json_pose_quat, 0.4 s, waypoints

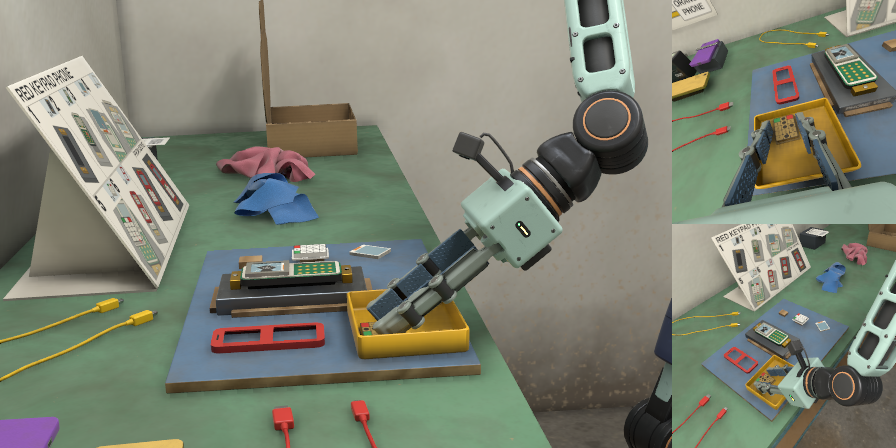R 703 112 40, 75 -25 -61, -32 -95 -1, 43. Camera 1084 879 375, -37 -89 -27, -92 40 -4
{"arm": {"position": [0.703, 0.112, 0.040], "rotation": [0.069, 0.886, -0.148, 0.435], "gripper": 0.043}}

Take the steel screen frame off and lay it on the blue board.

{"arm": {"position": [0.703, 0.112, 0.051], "rotation": [0.069, 0.885, -0.149, 0.435]}}
